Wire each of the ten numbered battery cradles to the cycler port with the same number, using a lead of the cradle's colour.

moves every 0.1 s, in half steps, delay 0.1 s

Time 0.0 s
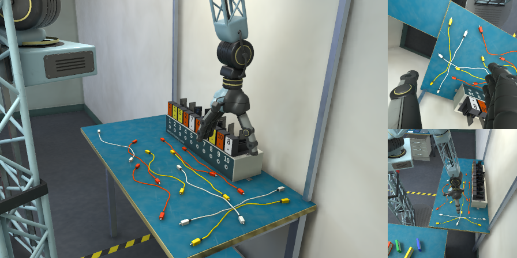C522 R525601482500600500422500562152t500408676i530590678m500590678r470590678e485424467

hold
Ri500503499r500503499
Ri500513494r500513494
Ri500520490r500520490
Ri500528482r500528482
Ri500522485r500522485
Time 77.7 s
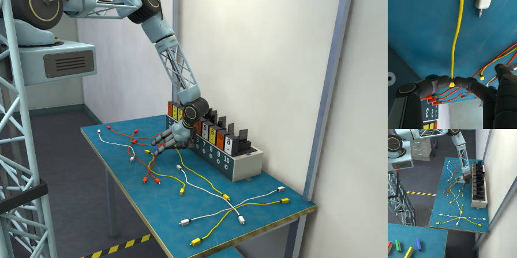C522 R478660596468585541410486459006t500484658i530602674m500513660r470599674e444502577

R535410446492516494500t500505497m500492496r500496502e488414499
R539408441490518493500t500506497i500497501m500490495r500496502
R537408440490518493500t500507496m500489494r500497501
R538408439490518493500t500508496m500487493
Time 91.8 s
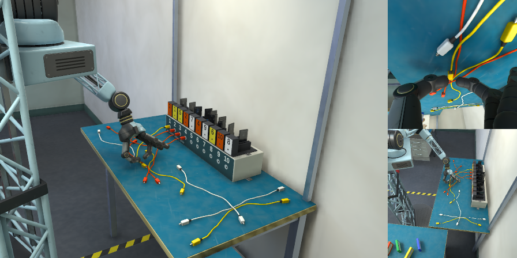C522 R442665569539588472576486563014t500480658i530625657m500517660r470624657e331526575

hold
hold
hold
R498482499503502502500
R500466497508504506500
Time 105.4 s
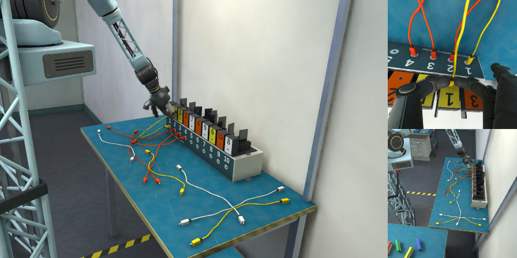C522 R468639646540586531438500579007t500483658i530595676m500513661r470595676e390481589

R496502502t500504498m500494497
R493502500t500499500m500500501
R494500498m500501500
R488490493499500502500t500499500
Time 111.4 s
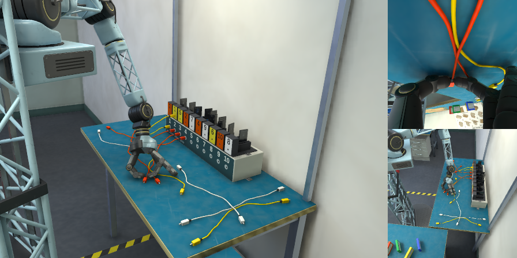C522 R450671539513584448599484499006t500484657i530618663m500513660r470618663e397506590

R500478500t500509495i500492506m500483490r500492506
R499458504500494500500t500508495i500494504m500487492r500492505
R499444514499486502500t500505497i500494504m500492496r500492505
R498436526499476502500t500504497i500497502m500494497r500492505
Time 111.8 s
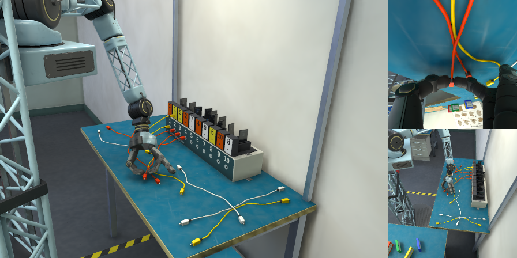C522 R450665540514585449599485502006t500483658i530609669m500512660r470608670e396502591

R499432534499468502500t500505497i500496502r500492505
R499432539499464502500
R497434540499462502500r500497501
R499440542498460503500i500496502m500493496
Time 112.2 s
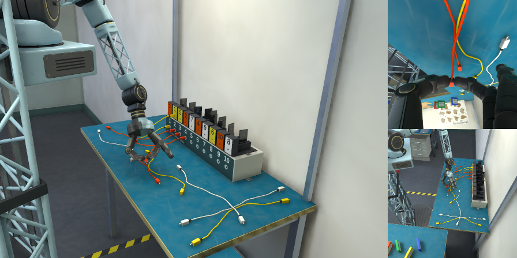C522 R450651547524585453596486524006t500483658i530604672m500513660r470600675e386489590

R499444544498460503500i500495503m500494497r500499500
R499448552499462502500r500497501
R498452556497462500500i500496502m500493496r500496502
R497458565497462500500i500498500m500494497r500496502
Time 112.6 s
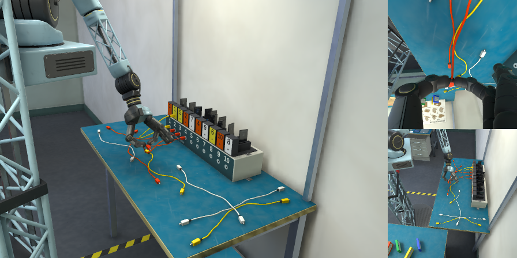C522 R450640557535585460586488550006t500483658i530600675m500513660r470598675e375478588

R496466572499462502500
R497472580499462502500i500498500
R498476586497460500500i500497501m500493496
R497482595497460500500m500494497
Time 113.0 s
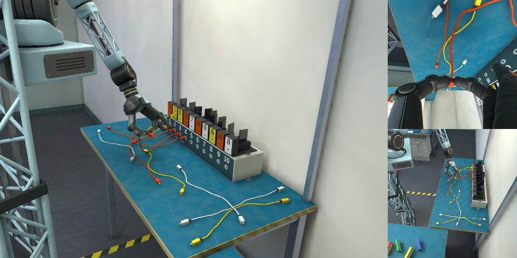C522 R449633573543585470569490571006t500483658i530597675m500513660r470595677e366472586

R497488600499462502500i500498501m500493496
R499492604499462502500t500506496m500492495
R499496609499462502500t500507496m500490495
R494500608497462500500t500508495m500489494
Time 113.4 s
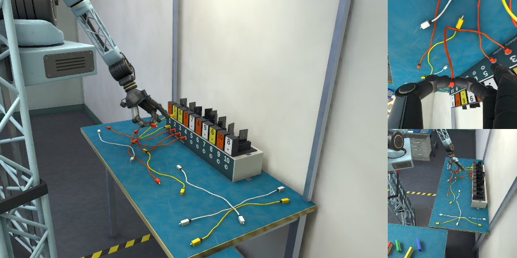C522 R449630594549585481547493588006t500483658i530595676m500513660r470595677e360472584

R494504605497462500500m500488493
R497506598500462500500
R499508592500462500500
R498510583500460500500
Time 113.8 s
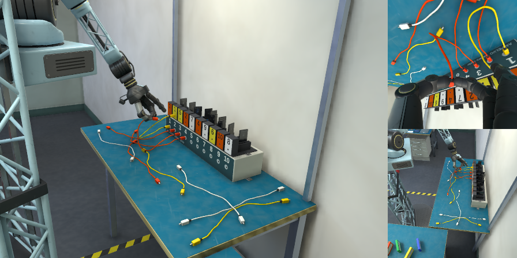C522 R448631615552585493522495597006t500483658i530595676m500513660r470595677e360474585

R497512578497460500500
R499514569497460500500
R501516563500462500500
R499518554500462500500
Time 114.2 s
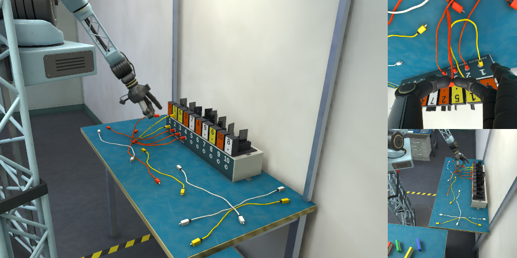C522 R448634631552585505494497600006t500483658i530595676m500513660r470595677e361478586

R497520548500460500500
R499520542498460499500
R500522540498462499500
R500524540498462499500
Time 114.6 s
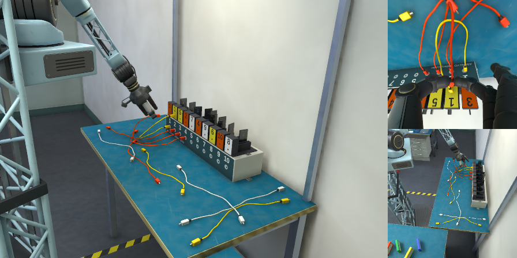C522 R447638641549585519467499594006t500483658i530595676m500513660r470595677e363482587

R500524540498462499500
R506524535500468500500
R511522528500478500500
R512518517500488500500
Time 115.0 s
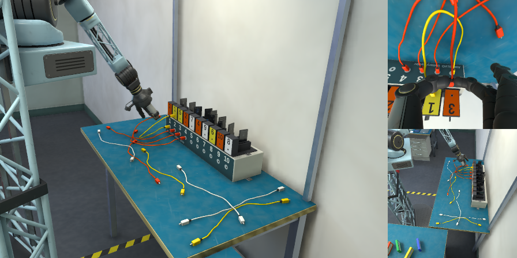C522 R448643649544585529446500584006t500483658i530595676m500513660r470595677e366487588

R506508509m500490495
Rt500505497i500499501m500494497r500499500
Rt500504497m500495498
Ri500500501r500500499
